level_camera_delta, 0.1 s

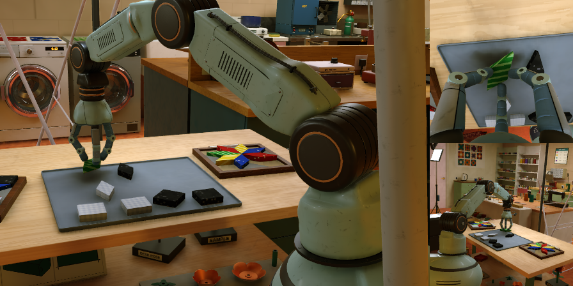R -287 411 1213, 1 100 0, 98 -1 -19, 30, tips 0 -25 146, 18 12 145, -18 12 145. Base. Camera 1314, 1 29 96, 100 -4 0

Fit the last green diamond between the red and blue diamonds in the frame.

R531479508499492500485t500504499i497497499m503497499 B500500500
